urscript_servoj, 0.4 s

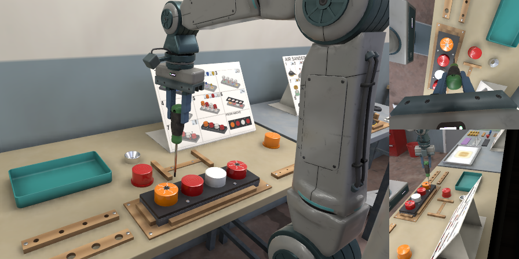R joints -1 1 2 102 -1 76 -107, 457 16 1090, 1 -1 -100, 94 33 0, 31. Torso joints 431. Base. Camera -117 388 1351, 74 -55 -40, -57 -82 6
servoj([-0.0097, 0.0216, 0.0376, 1.7884, -0.0124, 1.3230, -1.8616])
rq_move(183)
set_torso([0.431])
set_base([0.000, 0.000, 0.0000])

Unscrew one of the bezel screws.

servoj([0.0109, 0.0314, -0.0061, 1.7752, -0.0107, 1.3306, -1.0500])
rq_move(254)
set_base([0.000, 0.000, -0.0003])
